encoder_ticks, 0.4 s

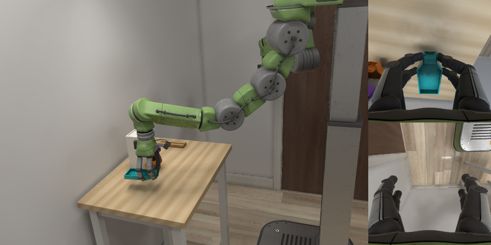R joints 61 -25 87 45 129 135 -22, 271 -545 927, 0 0 -100, 0 100 0, 126, tips 18 -74 147, 18 74 147, -18 74 147, -18 -74 147. L joints 27 23 20 63 131 133 21, 540 427 868, 1 0 -100, -11 99 0, 21, tips 18 19 144, 18 -18 144, -18 -32 146, -18 33 146. Torso joints 741. Camera -48 1380 1502, 38 -85 -37, -92 -38 -9
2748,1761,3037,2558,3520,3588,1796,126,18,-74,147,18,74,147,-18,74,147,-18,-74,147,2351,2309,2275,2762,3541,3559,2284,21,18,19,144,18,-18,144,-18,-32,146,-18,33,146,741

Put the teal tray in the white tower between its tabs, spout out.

2747,1762,3036,2557,3520,3588,1798,126,18,-74,147,18,74,147,-18,74,147,-18,-74,147,2300,2092,2522,2852,3321,3838,2080,6,18,-14,125,18,25,114,-18,26,111,-18,-24,112,741
